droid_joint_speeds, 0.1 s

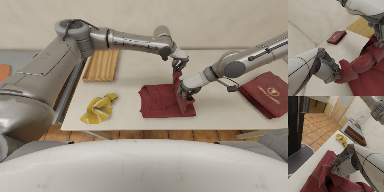R joints 121 70 -147 144 114 -7 -43, 386 -217 203, -2 -3 -100, -4 100 -3, 0, tips 17 40 136, 26 54 136, 6 56 136, -11 52 131. L joints 83 21 -82 93 84 -39 0, 573 -210 201, 0 -8 -100, -3 100 -8, 1, tips 16 -38 135, 24 -54 136, 6 -55 137, -11 -52 132. Torso joints 794. Base. Head 0 60. Camera 122 -5 675, 49 0 -87, 0 -100 0

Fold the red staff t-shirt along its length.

[-0.03, 0.05, 0.02, -0.01, 0.00, -0.04, -0.02, 1.00, 0.000, 0.000, 0.000, 0.000, 0.000, 0.000, 0.000, 0.000, 0.000, 0.000, 0.000, 0.000, 0.01, -0.02, 0.00, -0.02, 0.00, -0.01, 0.00, 1.00, 0.000, 0.000, 0.000, 0.000, 0.000, 0.000, 0.000, 0.000, 0.000, 0.000, 0.000, 0.000, 0.000, 0.000, 0.000, 0.00, 0.00, 0.00]
